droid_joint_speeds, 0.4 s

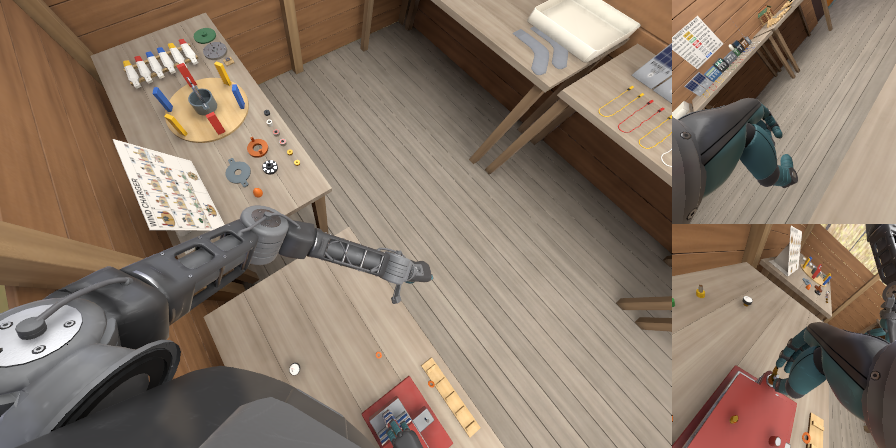R joints 5 80 -110 117 90 31 -73, -14 -278 168, 0 1 -100, 48 87 1, 17, tips 15 31 124, 24 63 125, 6 63 125, -10 40 66. L joints 46 3 -97 68 31 -33 30, 411 -165 157, 0 0 -100, -51 86 0, 18, tips 17 -24 107, 17 -70 108, 6 -43 74, -10 -40 66. Torso joints 740. Base. Camera 208 24 996, 30 15 -94, 44 -90 0

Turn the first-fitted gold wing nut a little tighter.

[0.23, 0.08, 0.08, 0.05, -0.56, -0.90, -0.18, 0.82, 0.000, 0.000, 0.000, 0.000, 0.000, 0.000, 0.000, 0.000, 0.000, 0.000, 0.000, 0.000, 0.00, 0.00, 0.00, 0.00, 0.00, 0.00, 0.00, 0.81, 0.000, 0.000, 0.000, 0.000, 0.000, 0.000, 0.000, 0.000, 0.000, 0.000, 0.000, 0.000, 0.000, 0.000, 0.000, 0.000]
